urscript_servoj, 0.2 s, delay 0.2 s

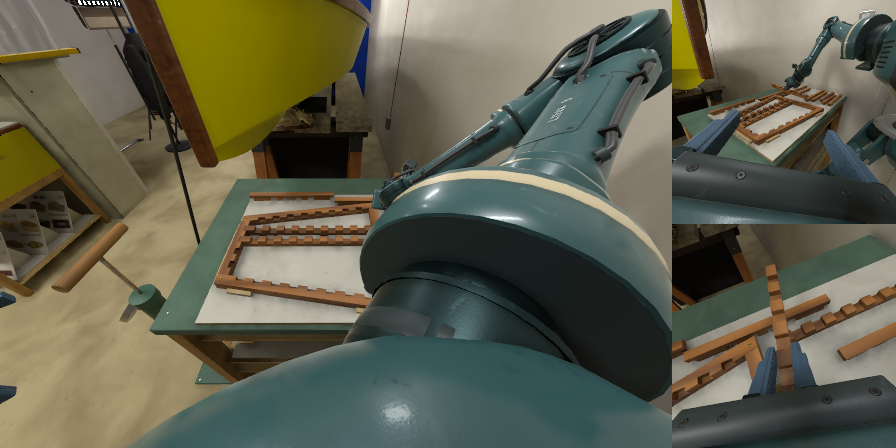R joints 24 115 -69 136 22 -69 -51, 251 -573 89, 27 -71 -65, -92 -38 4, 19. L joints 35 28 -18 89 -58 89 -77, 446 97 216, -25 -97 -7, -94 26 -21, 110. Torso joints 341. Base. Head -53 43. Camera 79 -66 493, 44 -58 -69, -80 -60 0
servoj([0.4241, 2.0077, -1.2078, 2.3655, 0.3922, -1.2025, -0.8840]) # right
rq_move(211) # right
servoj([0.6195, 0.4865, -0.3188, 1.5468, -1.0134, 1.5574, -1.3507]) # left
rq_move(0) # left
set_torso([0.341])
set_base([0.000, 0.000, 0.0000])
set_head([-0.9256, 0.7582])

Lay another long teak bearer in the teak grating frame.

servoj([0.3953, 2.0323, -1.2150, 2.3946, 0.1959, -1.0244, -0.9766]) # right
rq_move(255) # right
